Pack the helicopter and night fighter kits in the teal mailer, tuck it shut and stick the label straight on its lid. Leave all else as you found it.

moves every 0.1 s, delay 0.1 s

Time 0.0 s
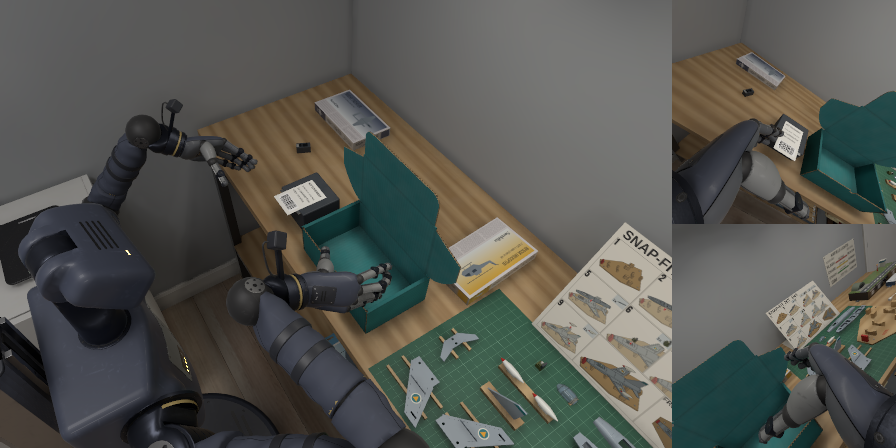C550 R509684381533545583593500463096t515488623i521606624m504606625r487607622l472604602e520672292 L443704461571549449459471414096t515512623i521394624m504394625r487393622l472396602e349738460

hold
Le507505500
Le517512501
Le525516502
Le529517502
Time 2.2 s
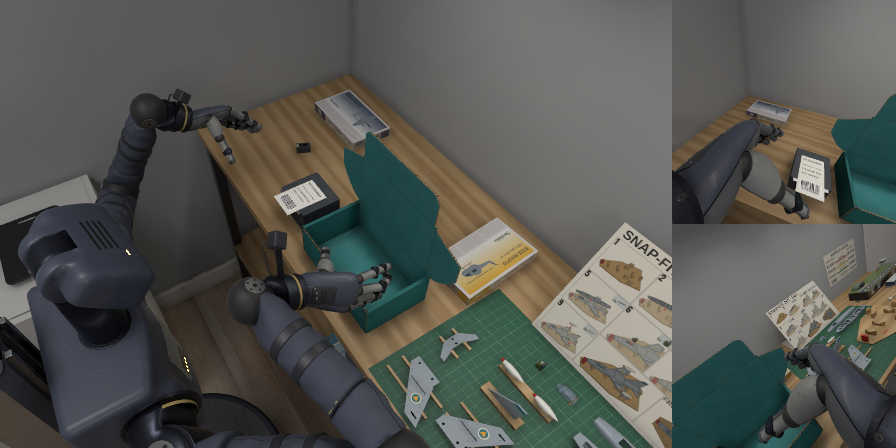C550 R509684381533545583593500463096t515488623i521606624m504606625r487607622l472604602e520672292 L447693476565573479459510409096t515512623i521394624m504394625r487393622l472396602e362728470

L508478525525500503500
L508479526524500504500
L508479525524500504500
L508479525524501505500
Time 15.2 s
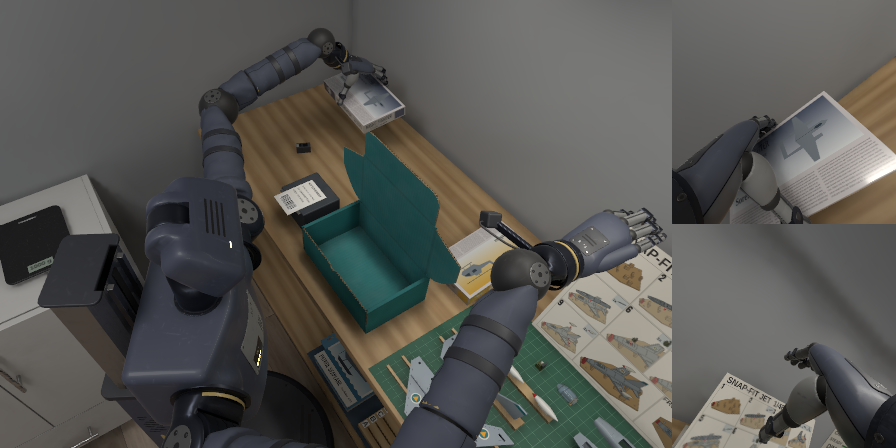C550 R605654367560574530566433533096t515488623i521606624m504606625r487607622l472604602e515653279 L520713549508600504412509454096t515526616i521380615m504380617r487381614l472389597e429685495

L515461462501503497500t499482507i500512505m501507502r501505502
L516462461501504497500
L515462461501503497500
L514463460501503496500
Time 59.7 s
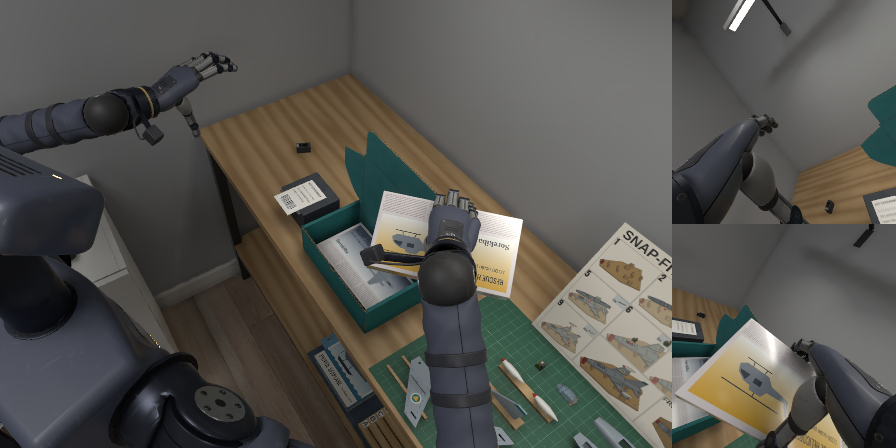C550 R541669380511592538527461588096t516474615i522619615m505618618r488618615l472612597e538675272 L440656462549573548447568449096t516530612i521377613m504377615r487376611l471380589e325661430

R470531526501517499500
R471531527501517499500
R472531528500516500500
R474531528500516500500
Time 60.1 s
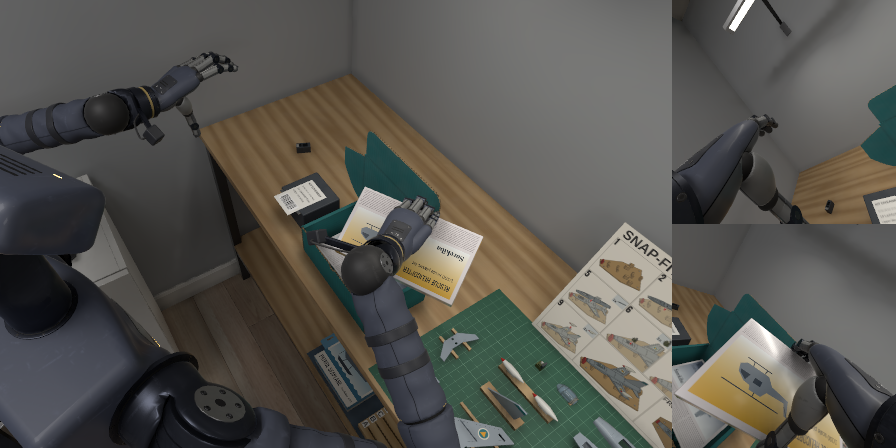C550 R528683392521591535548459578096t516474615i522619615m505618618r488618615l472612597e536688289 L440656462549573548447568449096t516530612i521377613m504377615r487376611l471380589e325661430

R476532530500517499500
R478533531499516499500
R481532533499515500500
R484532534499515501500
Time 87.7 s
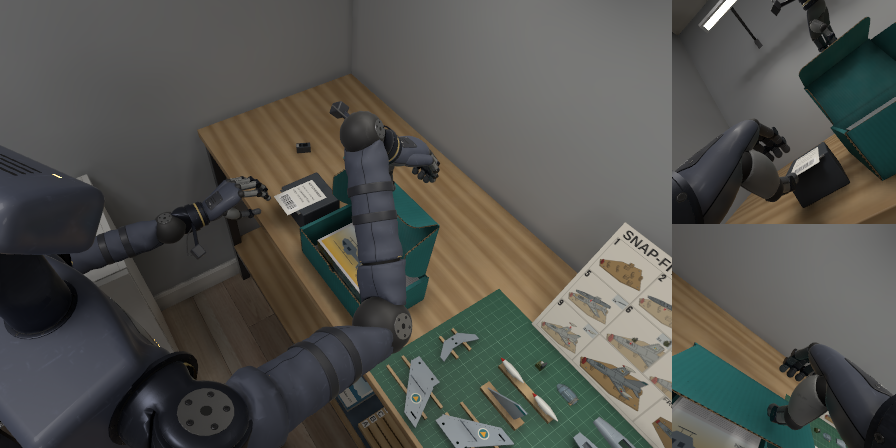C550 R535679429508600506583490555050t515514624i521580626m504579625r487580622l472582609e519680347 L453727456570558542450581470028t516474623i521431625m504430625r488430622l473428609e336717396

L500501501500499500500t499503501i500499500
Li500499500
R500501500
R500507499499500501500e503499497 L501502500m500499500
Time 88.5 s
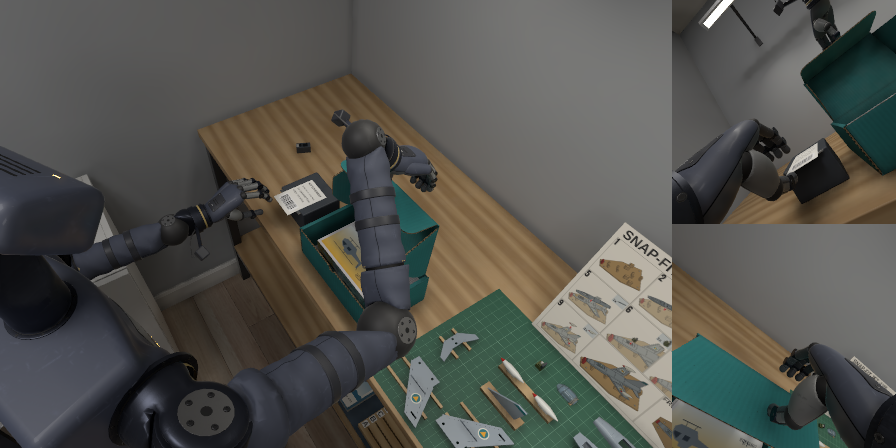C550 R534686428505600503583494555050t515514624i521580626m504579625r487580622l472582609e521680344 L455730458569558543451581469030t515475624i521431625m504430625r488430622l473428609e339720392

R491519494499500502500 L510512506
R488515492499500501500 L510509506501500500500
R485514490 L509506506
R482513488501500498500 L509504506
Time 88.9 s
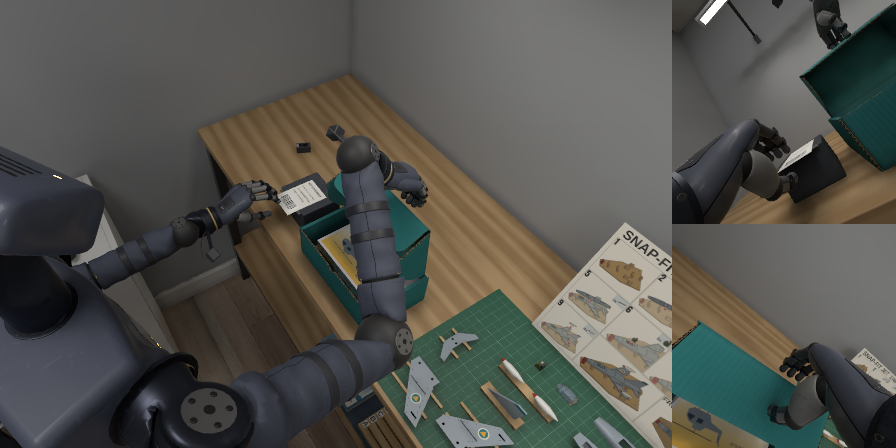C550 R530694425501600501584498555050t515514624i521580626m504579625r487580622l472582609e520685342 L460734460570557543451582470030t515475624i521431625m504430625r488430622l473428609e348725388

R480514486503500496500 L509503506
R478517485504500494500 L509502505
R477519485505500491500t501500501 L509502505
R477523485507500487500 L508501505
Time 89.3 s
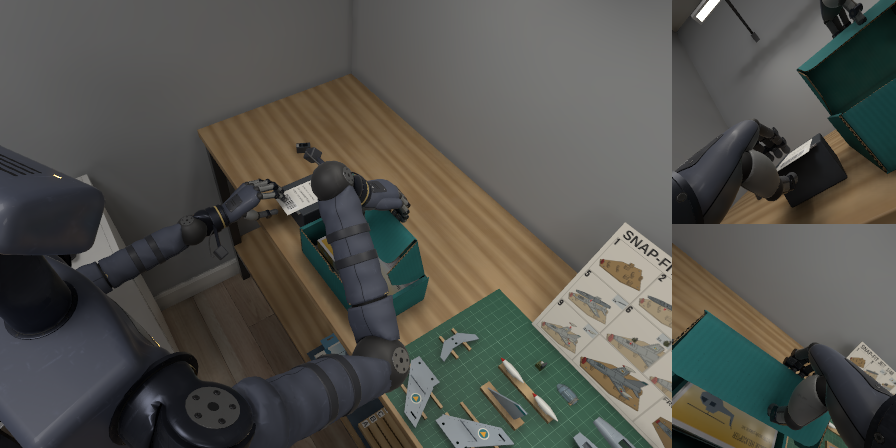C550 R521700419509599506583489555050t515514624i521580626m504580625r487580622l472582609e519693337 L464735463570557543451582470030t515475624i521431625m504430625r488430622l473428609e353727389

R477527485510500484500 L507501505
R479528486511500483500 L505501503
R482528488511500482500m500499500 L503500502
R486526490511500484500i499499500 L502500502
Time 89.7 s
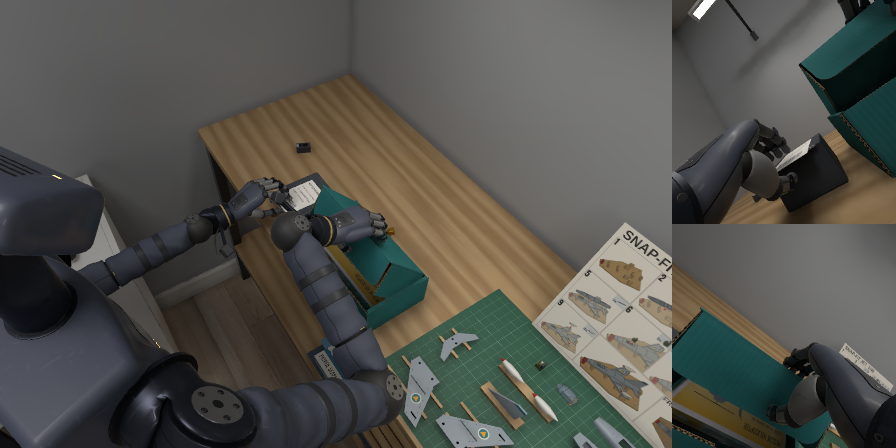C550 R512710414532593521577462551051t515513625i521580626m504580625r487580622l472582609e516703327 L466736464570557543451582470030t515475624i521431625m504430625r488430622l473428609e356727391

R489523493509500487500
R492519495506500491500
R494515496t500502499i500498499
R496511497497500504500 L500500500
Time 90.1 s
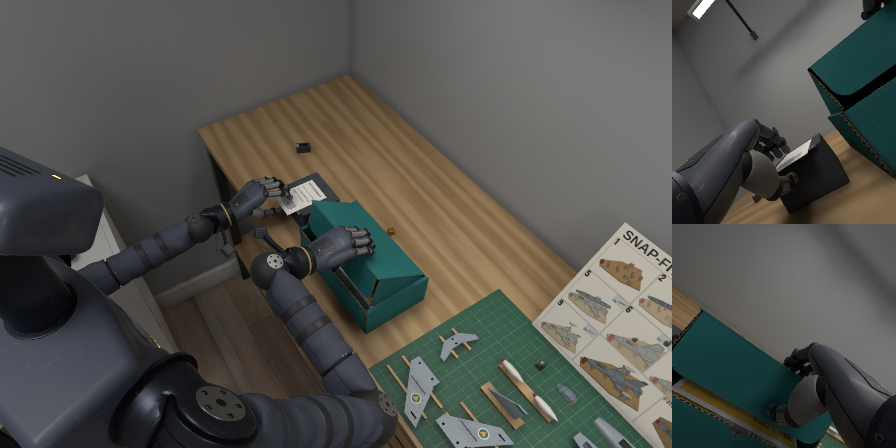C550 R508718411547582531569443545054t515513625i521582626m504582626r487581622l472582609e514710320 L466736465570557543451582470030t515475624i521431625m504430625r488430622l473428609e357727391

R496510497491500511500i500494499m500494499
R495511497490500514500i500492500r500496500
R494516496490500515500i500489500m500489499r500494500
R493523495491500513500t500503500i500487500m501487499r500492500
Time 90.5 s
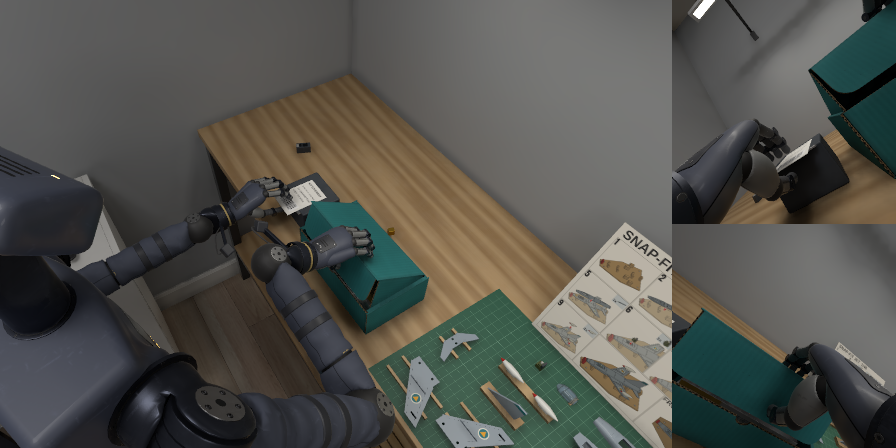C550 R507718410536590525575456549060t515513624i521588625m504588625r487586622l472582609e513710321 L466736465570557543451582470030t515475624i521431625m504430625r488430622l473428609e357727391

R492531494492500510500i500483500m501483499r501489500
R492541494492499509500i500480500m501481499r501487500
R492549494492499509500t500503500i500477500r500485499
R502502503500500500500i500473499m500473499r500481499
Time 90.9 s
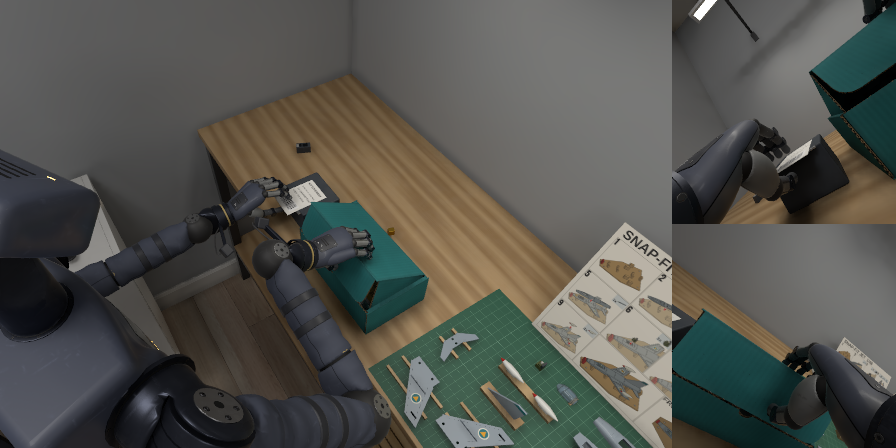C550 R505718409532592523577460549063t515515624i521593625m504594624r488591621l472584609e512711322 L466735464570557544451582470030t515475624i521431625m504430625r488430622l473428609e357727391

Ri500469499m500469499r500478499
R503508503i500473497m500474497r500482499
Rr500493499
Ri499488497m501487497r501497500
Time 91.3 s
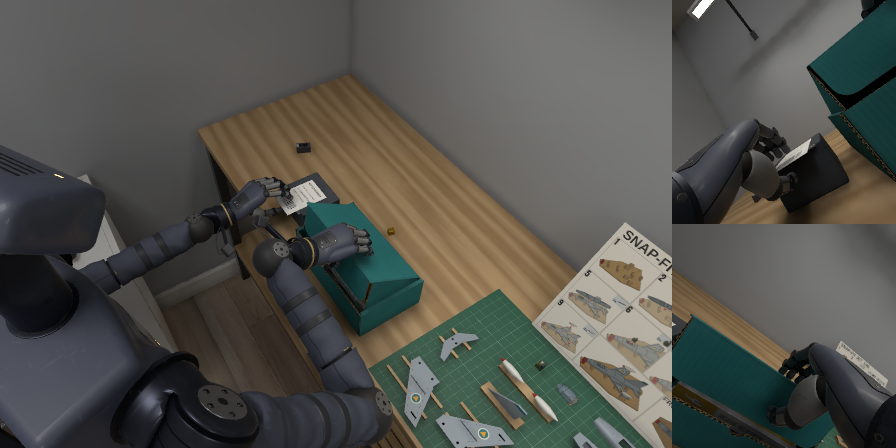C550 R507716411535590525576457549047t515511624i521573625m504575625r487572621l472582609e512711322 L466736465570557543451582470030t515475624i521431625m504430625r488430622l473428609e357727391

R499510499t499507500i499491498m500490498
R500509500i499493499m500491498r501500501
Rt499508499i500495499m500493498r500502501
R500508500t500509499i500496499m500494498r500503501
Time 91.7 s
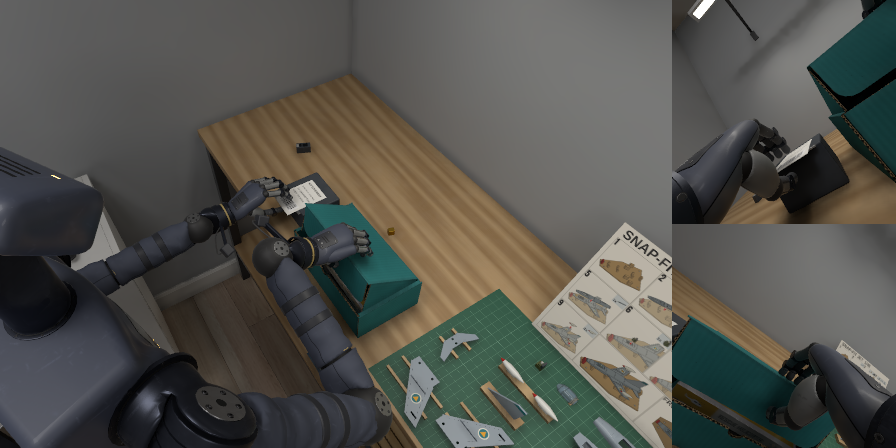C550 R506716410534591524577458549046t515511625i521572625m504573625r488571621l472582609e512711322 L466736465570557543451582470030t515475624i521431625m504430625r488430622l473428609e357727391

R500507500i500497500m500495499r500504500
R501505500t500509499i500498500m500496499r499505500
Ri500499500m501497499r499506500
R501504500i500500501
R501503500t500508499i500501500m501498500r500503500
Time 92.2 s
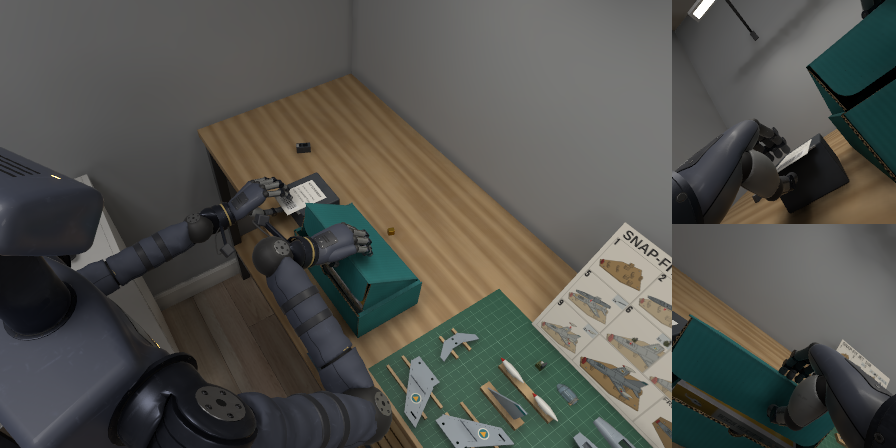C550 R506716410533591524577459549045t515513624i521574625m504575624r488577621l472582609e512711322 L466736465570557543451582470030t515475624i521431625m504430625r488430622l473428609e357727391

R501502501i500501500m500498500
R501501501t499507500m500499501 L500501500t500507500i500493500m500494500r500494500l500493500
R502498502498500502500i500501500m500500501 L497500498t500515500i500485500m500485500r500487500l500485500
R504494503497501503500 L494498496t500522500i500478500m500478500r500479500l500481499
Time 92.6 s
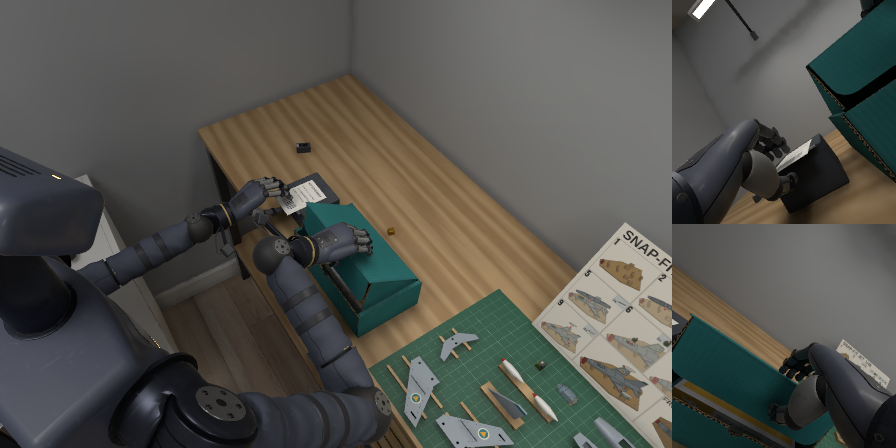C550 R506716410533592523577460549046t515515624i521576625m504576625r487580621l472582609e512710323 L466736465570557543451582470033t515477624i521430625m504429625r487429622l473427609e357727391

R506490504497501503500i500501501m499500500 L490497494t500526500i500475500m500475500r500479501l500481496
R508486505496501504500i500501501m499500500e504489512 L488496491t501520500i500480500m500478500r500479500l500486495
R510484506495501505500t500504500m500500499 L488494485499501502500t501514498m500486500l500489495
R512484507495501506500i500501500 L491492479497502505500i500494499r500491499l500493496
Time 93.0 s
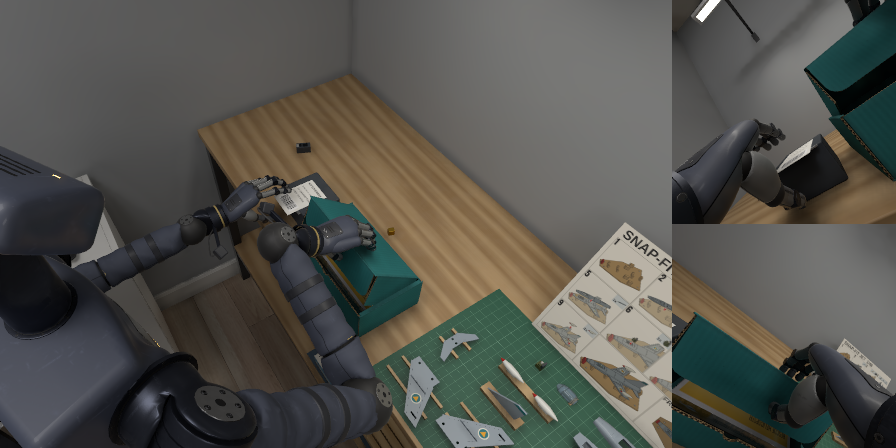C550 R508712411528594518580467550046t514517624i521578626m504578626r487580621l472582609e512708327 L462734462569557543451582470091t515506625i521400625m504400626r487403623l472403606e351726390

R513485508495500508500t500502500m500501500 L495492473496503508500
R514485510495500509500t501501500 L499493468494504511500
R516485510494500509500t501500500 L503494464493505514500
R517486510494500510500t502499500m500501500 L506495462492505517500l499497498
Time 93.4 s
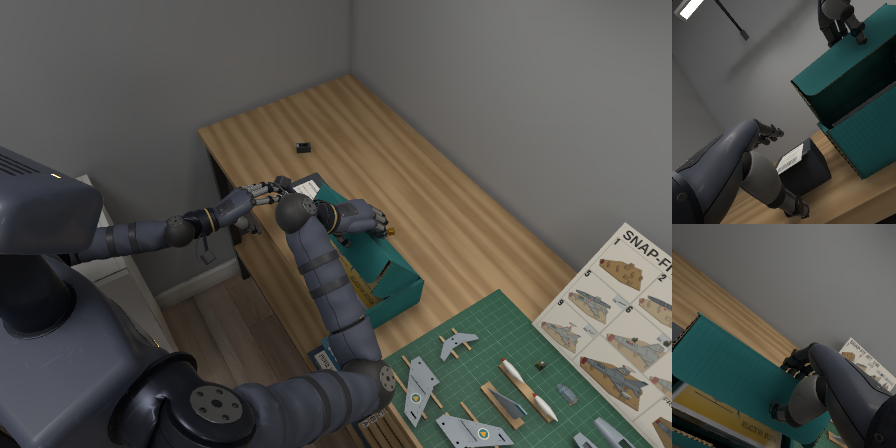C550 R513705415517598510583480552046t514518624i521579626m504579625r487580621l472582609e514702333 L460731450564567537441574467096t516512623i521395625m504394625r487394622l473399604e336708409

R516488509495500509500e505483513 L508495460492505517500
R514490508496500508500t501500500e508481510 L509495460492505517500
R512492507496500506500t501500500e509482507 L509495461492506517500
R509495506497500504500e507486505 L509494462492506516500
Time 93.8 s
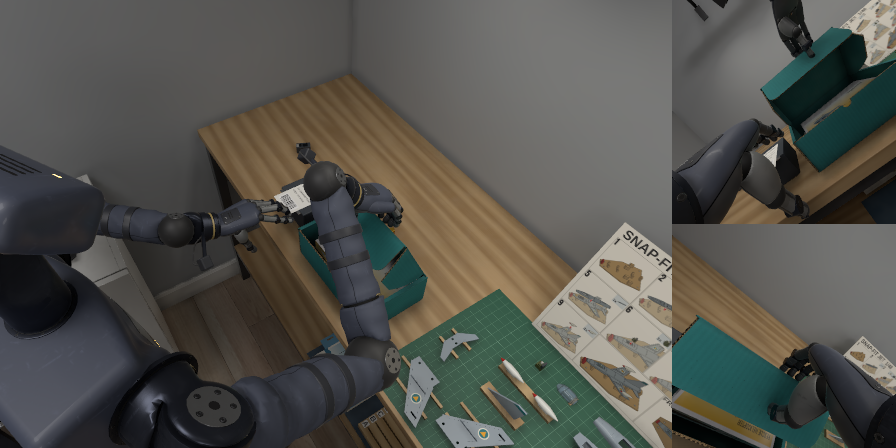C550 R519699418503600501585497553049t515515624i521579626m504579625r487580621l472582609e516695339 L462729432547585525423553465096t516512623i521396625m504394625r487394622l473399604e341695425

R505498503499500502500 L509495465492505514500
L508495470493504512500
L506496478495503509500
L504497486497502506500
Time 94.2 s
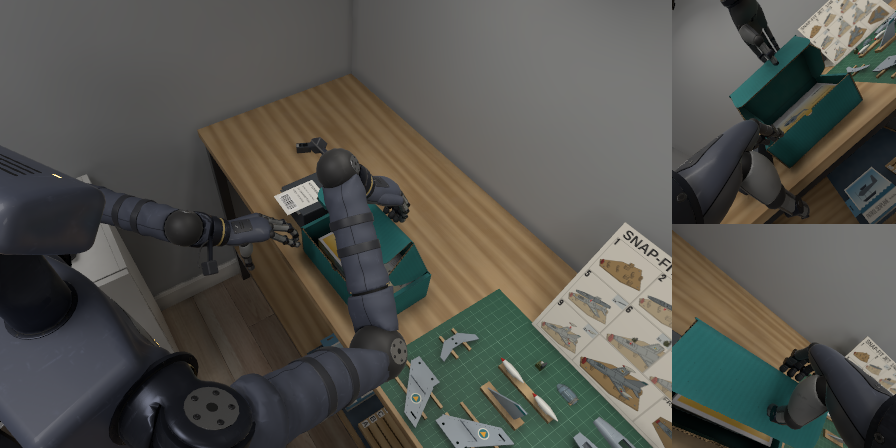C550 R521698420499600499585502553050t515514625i521579626m504579625r487580621l472582609e518691340 L465727417529595512411532466096t516512623i521396625m504394625r487394622l473399604e353693431

L502499494
L501500499
Rt500501499
hold
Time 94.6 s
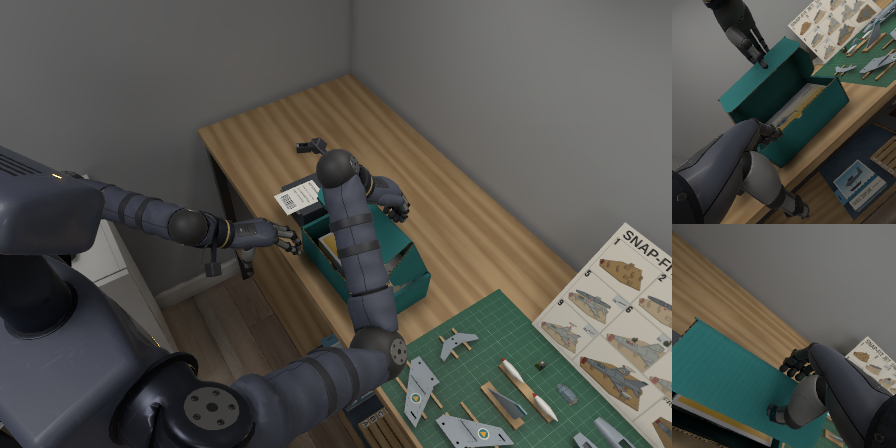C550 R521698420499600499585501553050t515514625i521579626m504579625r487580621l472582609e518691340 L466727413524597509409526467096t516512623i521396625m504394625r487394622l473399604e357693432

hold
Rt500502500
hold
L500500499
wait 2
Rt499502501
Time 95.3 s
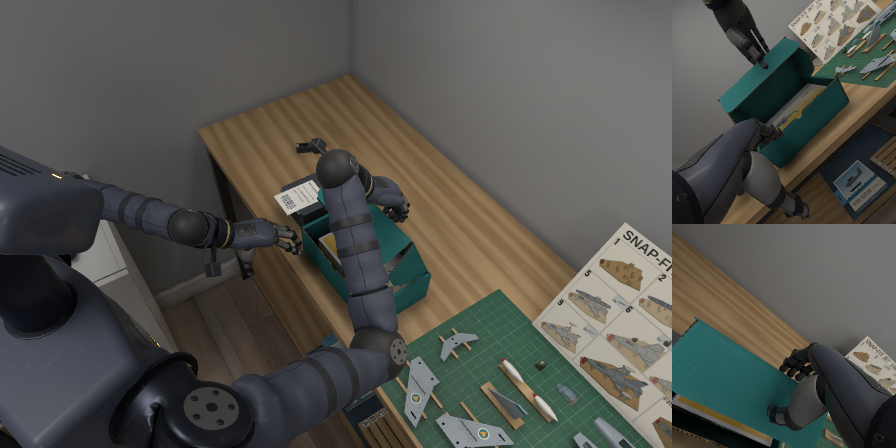C550 R521698420499600499585501553050t515514624i521579626m504579625r487580621l472582609e518691340 L466727413524597509409526467096t516512623i521396625m504394625r487394622l473399604e357693432

hold
hold
Rt500503500
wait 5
Rt500503499
hold
L503501501
Rt500503500 L511502501501499498500
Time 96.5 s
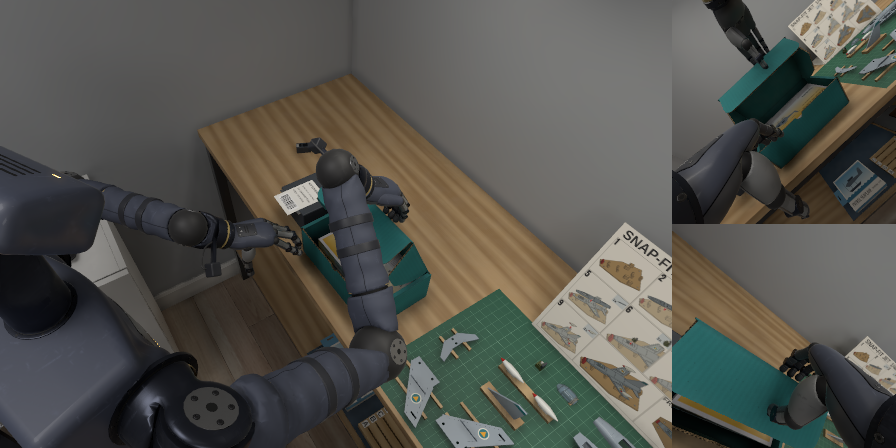C550 R521698420499600499585501553050t515514624i521579626m504579625r487580621l472582609e518691340 L466727413524597509409526467096t516512623i521396625m504394625r487394622l473398604e357693432

L520503502501498497500
L530506503502498496500
L536507505502498495500e528512495
Rt500502500 L535508506501498496500e527509495
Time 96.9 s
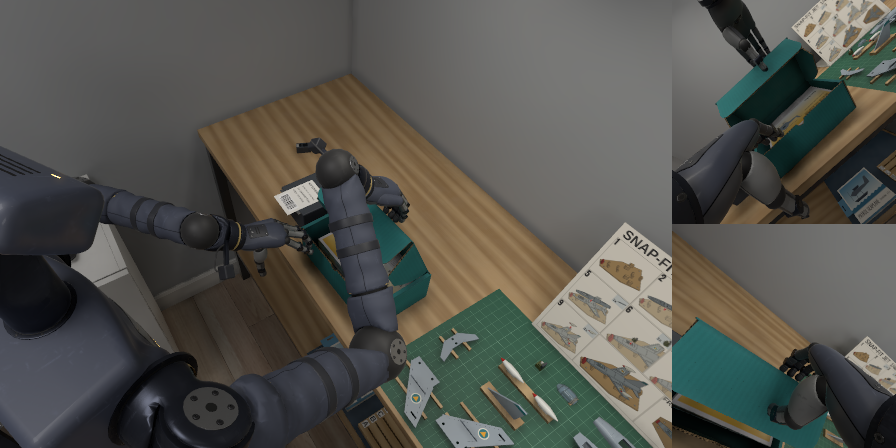C550 R521698420499600499585501553049t515515624i521579626m504579625r487580621l472582609e518691340 L474728414528595511411530465096t516512623i521396625m504394625r487394622l473398604e364697431

L531509508e525507496
L525511508501499499500e521505497
L521512508e516504497
L515514506500500500500e511504496
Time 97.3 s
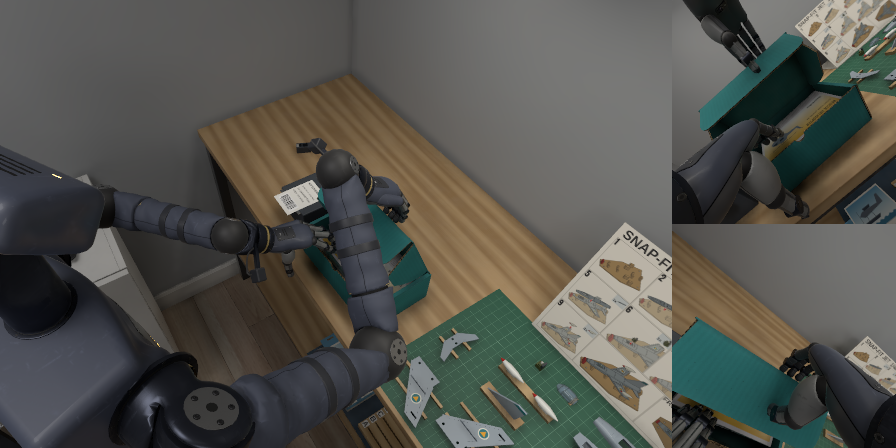C550 R521698420499600499585501553050t515515624i521579626m504579625r487580621l472582609e518691340 L488732417531594513413534464096t516512623i521396625m504394625r487394622l473398603e375700429

Rt500502500 L509516504499500501500
L504515502
L502512501
L501510501
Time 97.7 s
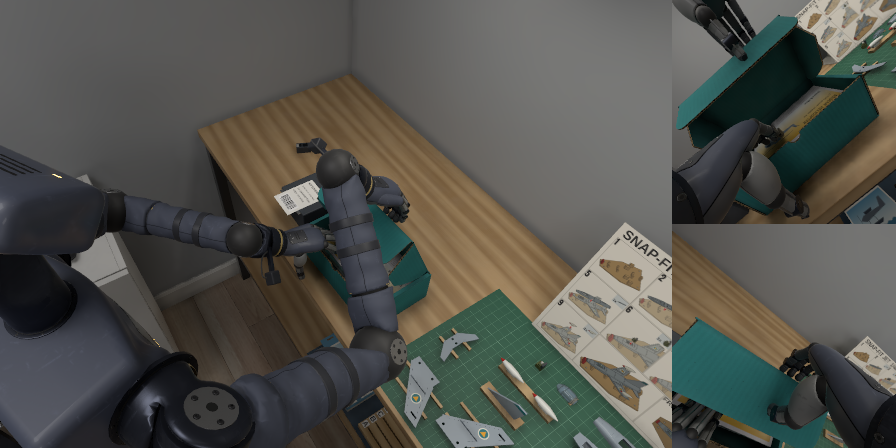C550 R521698420499600499585501553050t515515624i521579626m504579625r487580621l472582609e518691340 L493739419530595512413533464096t516512623i521396625m504394625r487394622l472398603e379702428

L501507500
Rt500501500
L500502500500500501500
hold
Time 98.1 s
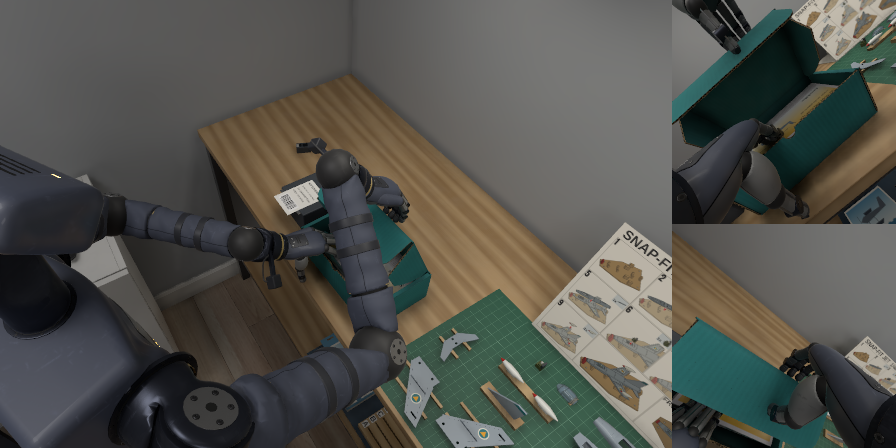C550 R521698420499600499585501553049t515515624i521579626m504579625r487580621l472582609e518691340 L493741419531594513413533464096t516512623i521395625m504393625r487394622l472397603e379703427

hold
Li500498499
Lm501502500
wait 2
Rt500501500 L499503501i500497499
L498504502m500502501
L497504504499500502500i501497499
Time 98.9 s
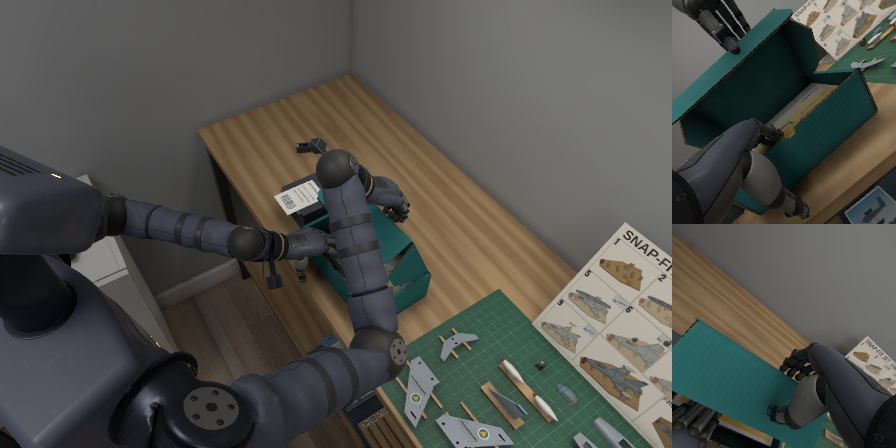C550 R521698420499600499585501553050t515514624i521579626m504579625r487580621l472582609e518691340 L493741419531594513413533464096t516512623i521395625m504393625r487394622l472397603e379703427

L497503505
L497504506
L496504506i500501500m499505501
L496503506
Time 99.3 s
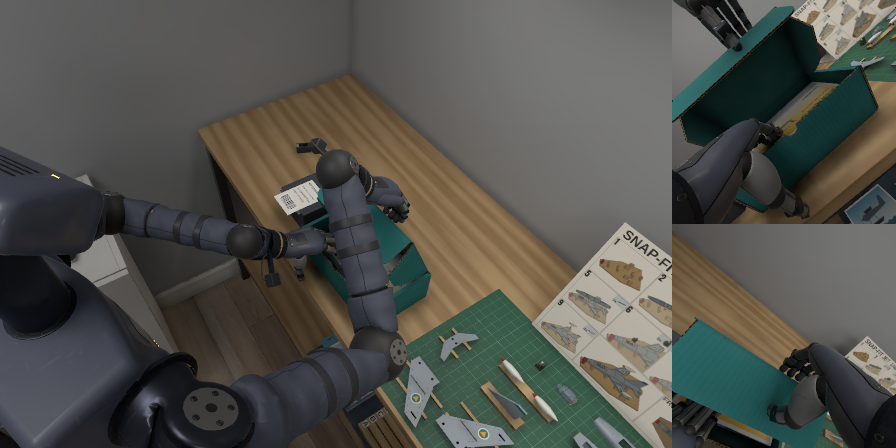C550 R521698419499600499585501553050t515514624i521579626m504579625r487580621l472582609e518691340 L492741420531594512413533464096t516512623i522392624m505391625r487394622l472397603e378702427

Rt499501500 L497503505m498506501
Li499501501m498507502
hold
Lm498507502
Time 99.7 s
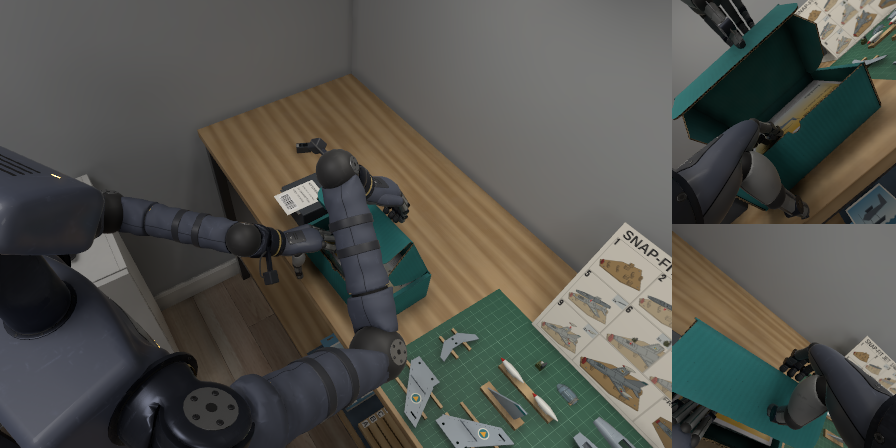C550 R521698419499600499585501553050t515514624i521579626m504579625r487580621l472582609e518691340 L491741422531594512413533464096t515512623i521393624m505392625r487394622l472397603e377702428

L498504503
Lm498507501
hold
Lm498508501
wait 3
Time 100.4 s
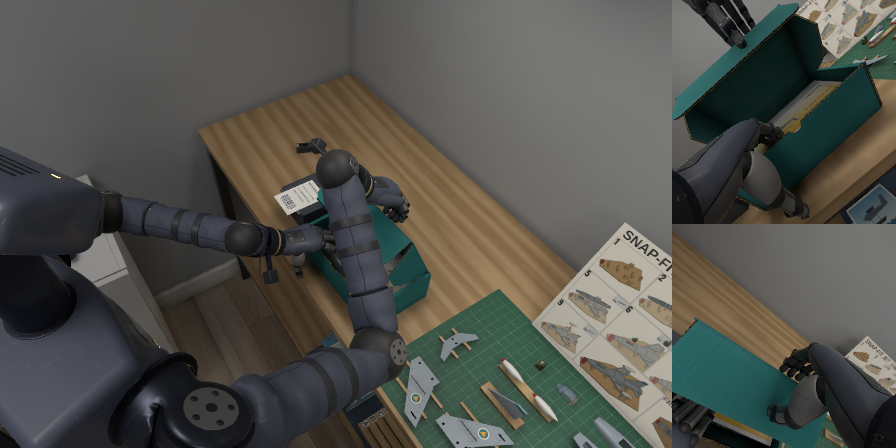C550 R521698419499600499585501553050t515514624i521579626m504579625r487580621l472582609e518691340 L491741422531594512413533464096t515512623i521394624m503393625r487394622l472397603e377702428

hold
hold
Lm499507501
Rt499502500
hold
hold
Lm500507502
hold
hold
hold
Lm500507501
hold
hold
Lm501507501
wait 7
Rt500502499
Lm500506501
hold
hold
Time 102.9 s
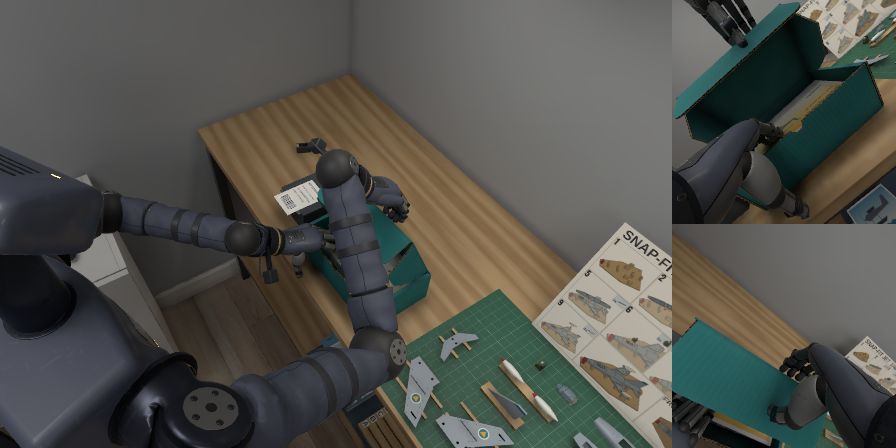C550 R521698420499600499585501553050t515514624i521579626m504579625r487580621l472582609e518691340 L491741422531594513413533464096t515512623i521394624m504394625r487394622l472397603e377702428

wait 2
Rt500501501 Lm499507501
hold
L500505500500500501500
L501507499501500498500
L501509499501500496500m500506502
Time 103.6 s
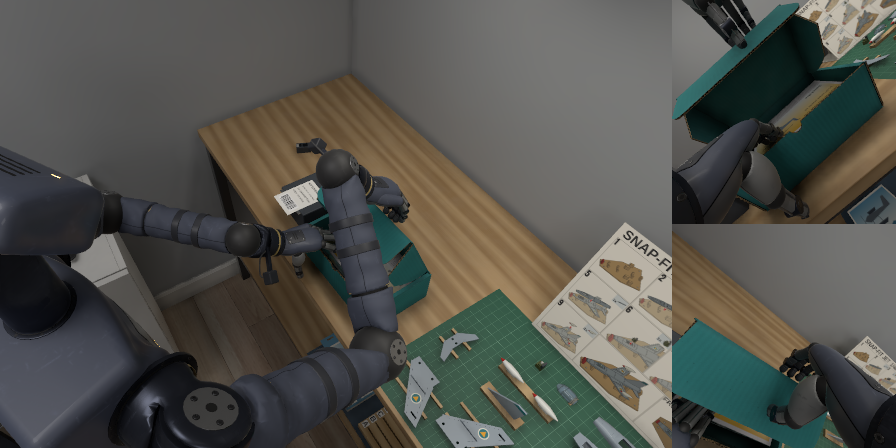C550 R521698419499600499585501553050t515514625i521579626m504579625r487580621l472582609e518691340 L492741422532594514413535465096t515512623i521394624m503394625r487394622l472397603e377702428

L500511500501500496500
L500511501501500497500m502505502
L499510502
L498509504
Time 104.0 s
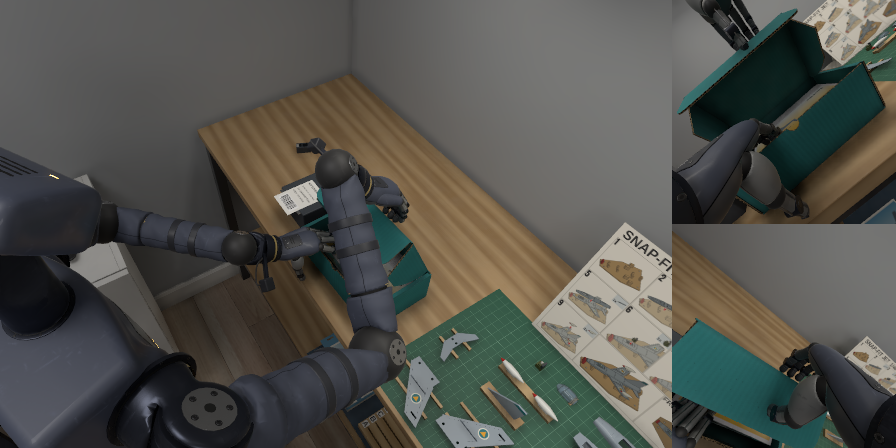C550 R521697419499600499585501553050t515514625i521579626m504579625r487580621l472582609e518691340 L492743422540590516416543466096t515512623i521394624m503393625r487394622l472397603e374706424

L498508505499500502500
L497508506
Rt499502499 L496507508
L496507508m499508501
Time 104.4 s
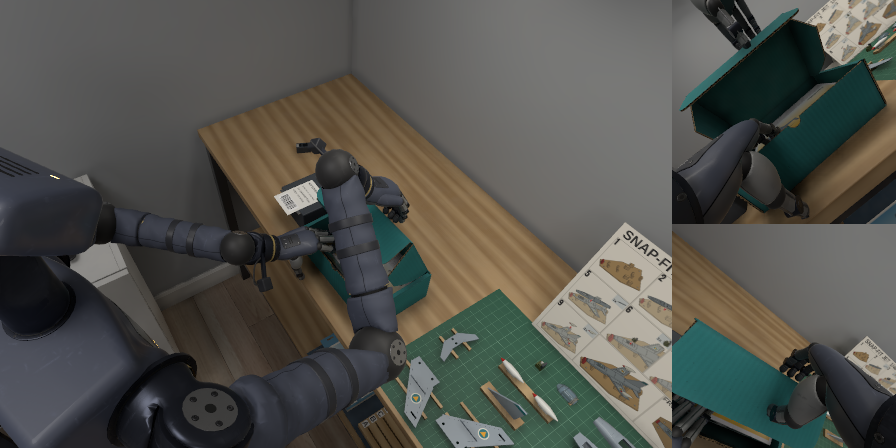C550 R521697419499600499585501553050t515514625i521579626m504579625r487580621l472582609e518691340 L491743423541590516417544467096t515512623i521393624m506392625r487394622l472397603e372706424

L496507508
Lm497509501
L497506505i500502501m497510502
hold
